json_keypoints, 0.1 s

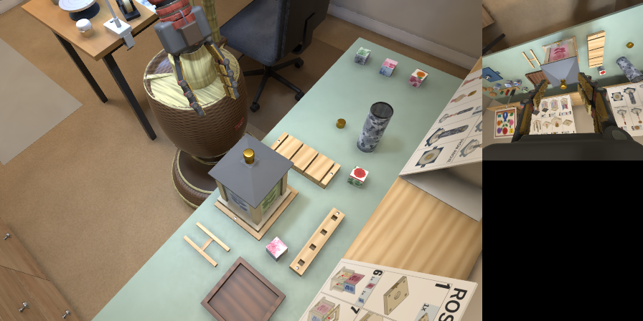R 368 -255 329, 43 -15 -89, 34 94 0, 70. Camera 723 -582 848, -35 38 -86, 82 57 -9
{"arm": {"points": [316.2, -236.7, 435.3, 352.6, -296.9, 328.3, 383.0, -212.7, 328.7]}}

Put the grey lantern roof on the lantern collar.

{"done": true}
